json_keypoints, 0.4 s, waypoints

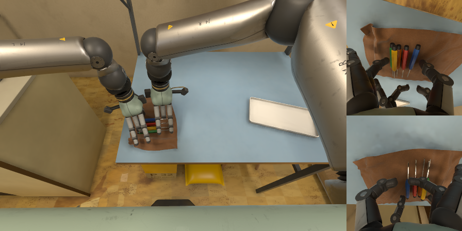R 514 39 48, -1 0 -100, -99 -12 1, 20, tips 0 -22 129, 23 102 129, 0 15 130, -23 103 129. L 473 120 41, -3 -22 -98, 99 13 -6, 66, tips 0 43 145, 23 -101 131, 0 -41 147, -23 -102 129. Base. Camera 128 1 575, 57 -1 -82, -1 -100 0
{"right": {"points": [515.0, 39.1, 167.8, 533.8, 41.5, 47.7, 494.4, 36.8, 48.0], "thumb": [0.0, -22.4, 129.0], "index": [23.0, 102.2, 129.1], "middle": [0.0, 15.0, 130.5], "ring": [-23.0, 102.9, 128.9]}, "left": {"points": [476.5, 146.1, 157.6, 515.5, 125.2, 38.1, 430.4, 114.4, 43.1], "thumb": [0.0, 42.6, 144.9], "index": [23.0, -100.9, 130.7], "middle": [0.0, -41.1, 146.5], "ring": [-23.0, -102.5, 129.0]}, "base": [0.0, 0.0, 0.000]}

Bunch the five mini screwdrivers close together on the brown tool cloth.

{"right": {"points": [514.8, 38.8, 167.7, 530.1, 40.9, 47.6, 497.5, 37.0, 47.8], "thumb": [0.0, -18.0, 127.7], "index": [23.0, 100.7, 131.2], "middle": [0.0, 9.9, 128.5], "ring": [-23.0, 100.9, 130.9]}, "left": {"points": [476.5, 146.1, 157.4, 515.4, 125.2, 37.9, 430.5, 114.4, 42.8], "thumb": [0.0, 41.9, 145.0], "index": [23.0, -103.0, 129.4], "middle": [0.0, -41.2, 146.5], "ring": [-23.0, -102.2, 129.4]}, "base": [0.0, -0.1, 0.000]}
